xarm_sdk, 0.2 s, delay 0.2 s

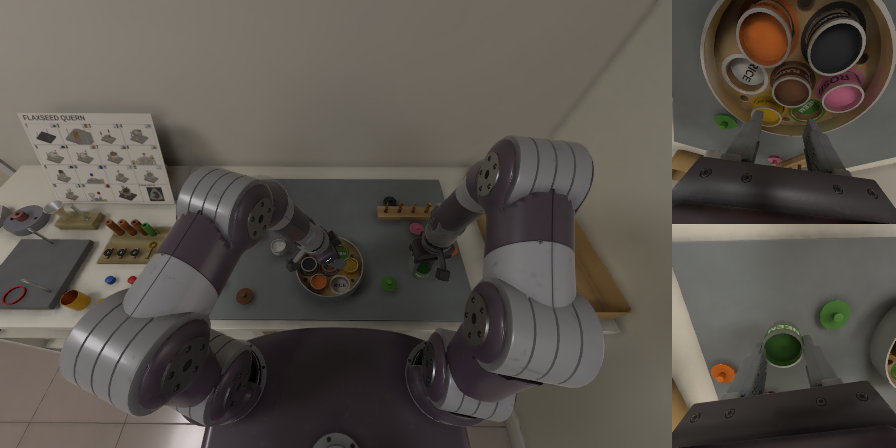R 351 -244 98, 1 -1 -100, -16 99 -1, 46. L 385 -3 92, 18 -39 -90, 91 42 0, 52. Base. Head 0 55. Camera 12 -1 787, 57 0 -82, 0 -100 0
right.set_servo_cartesian([351.3, -244.3, 98.0, -179.5, 0.3, -170.8])
right.set_gripper_position(420)
left.set_servo_cartesian([384.7, -3.5, 92.0, -179.9, 25.2, 115.0])
left.set_gripper_position(473)
base.move(0.0, 0.0, 0.0)
head.move(0.0, 55.0)

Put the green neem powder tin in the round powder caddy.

right.set_servo_cartesian([386.3, -155.6, 107.0, -180.1, 0.1, -186.5])
right.set_gripper_position(331)
left.set_servo_cartesian([416.8, 88.0, 94.7, -180.0, 13.1, 121.7])
base.move(-0.1, 0.0, 0.0)
